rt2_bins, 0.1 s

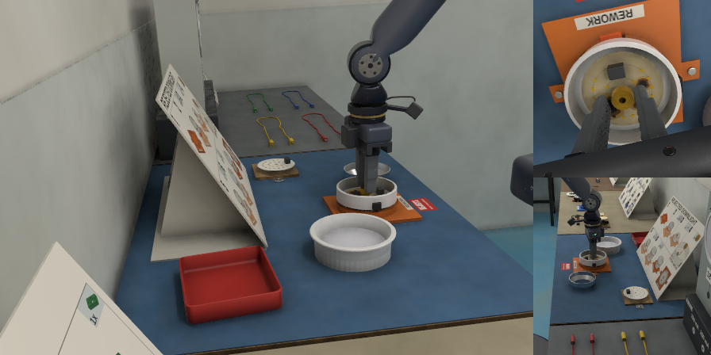R 408 -210 876, 0 0 -100, 22 97 0, 27. Base. Camera 961 537 1225, -40 -85 -34, -90 44 -5

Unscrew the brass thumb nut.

0 127 128 128 127 128 126 192 128 128 128
